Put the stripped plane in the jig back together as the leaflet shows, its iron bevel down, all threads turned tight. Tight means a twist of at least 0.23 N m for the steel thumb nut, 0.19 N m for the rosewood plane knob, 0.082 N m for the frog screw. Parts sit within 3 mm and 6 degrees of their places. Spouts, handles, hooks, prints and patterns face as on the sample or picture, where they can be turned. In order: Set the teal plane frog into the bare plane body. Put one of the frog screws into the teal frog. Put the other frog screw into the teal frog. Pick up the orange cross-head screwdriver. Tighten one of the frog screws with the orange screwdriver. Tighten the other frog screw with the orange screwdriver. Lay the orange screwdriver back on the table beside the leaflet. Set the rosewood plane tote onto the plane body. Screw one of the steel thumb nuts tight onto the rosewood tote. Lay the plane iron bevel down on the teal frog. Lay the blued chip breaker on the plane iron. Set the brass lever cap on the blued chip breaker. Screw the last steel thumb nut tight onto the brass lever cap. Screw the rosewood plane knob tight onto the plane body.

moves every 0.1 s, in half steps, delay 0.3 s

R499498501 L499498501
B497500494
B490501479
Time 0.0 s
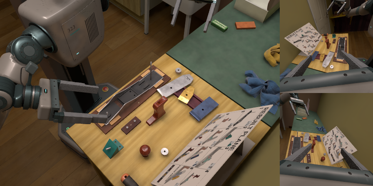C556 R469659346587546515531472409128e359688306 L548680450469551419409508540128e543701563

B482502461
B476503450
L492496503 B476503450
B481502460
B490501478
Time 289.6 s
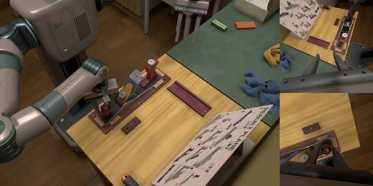C556 R460727379500600500407500463051e405651316 L545694443486586452404500527058e551655558

R499498501500366500500
R497498503500366500500
R497500503500364500500e501512499
R497500500500364500500
R497500500500366500500e497504497
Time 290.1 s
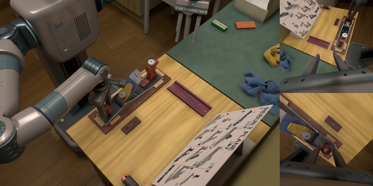C556 R461727379500600499484499401051e405652316 L545694443486586452404500527058e551655558

R497498500500366500500
R496498502500366500500
R496498502500364500500
R496500502500366500500e500508500
R497498500500366500500
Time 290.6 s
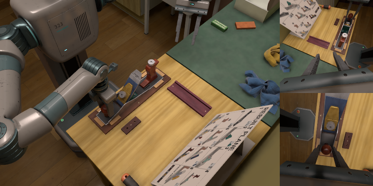C556 R461727379500600499577500436051e406654315 L545694443486586452404500527058e551655558

R497498500500366500500
R497498500499364501500e503506500
R496500499499364501500
R496500499499364501500
R496500499500366500500e496506499
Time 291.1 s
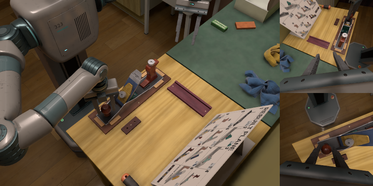C556 R461727379500600500594500535051e405656315 L545694443486586452404500527058e551655558

R497498500500366500500
R497498500500368500500
R497496500500372500500
R497498500500386500500e499502499
R497500500500422500500
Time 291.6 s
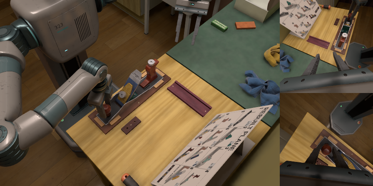C556 R460727379500600500517500599051e405657315 L545694443486586452404500527058e551655558

R497500500500468500460
R497500500500530500460
R497498500500578500460
R497498503500612500500
R499500501500626500500e503496500
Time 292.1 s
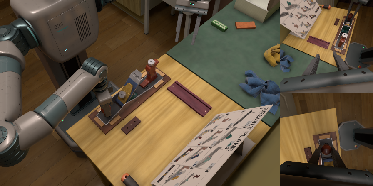C556 R460727379500600500457500590040e405658315 L545694443486586452404500527058e551655558

R499500501500632500500
R499500501500634500500
R499500501500636500500e500494500
R499500501500636500500
R499500501500636500500
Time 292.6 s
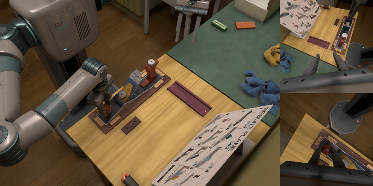C556 R460727379500600500532500595040e405657315 L545694443486586451404500527058e551654558

R499500499499634499500e500494500
R499500499499634499500
R499500499499634499500
R499500499499636499500e499490499
R499500499499636499500
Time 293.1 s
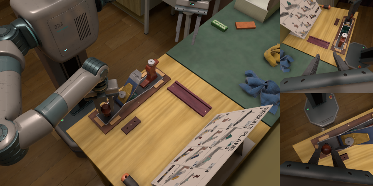C556 R461727379500600500600500509040e406656315 L545694443486586452404500527058e551655558

R499500499499636499500
R497500497499634499500
R497500497499634499500e500494500
R496500499499634499500
R496500499499636499500e500490500
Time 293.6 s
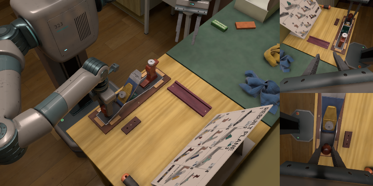C556 R461727379500600500558500419040e406654315 L545694443486586452404500527058e551655558

R496500499499636499500
R496500499499634499500e499488501
R496500499499634499500
R496500499500634500500
R494500500500634500500
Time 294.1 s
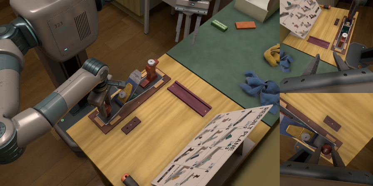C556 R461727379500600500459500409040e405653315 L545694443486586452404500527058e551654558

R494500500500628500500e503490503
R494500500500616500500
R496500502500578500500
hold
R496500502500512500500
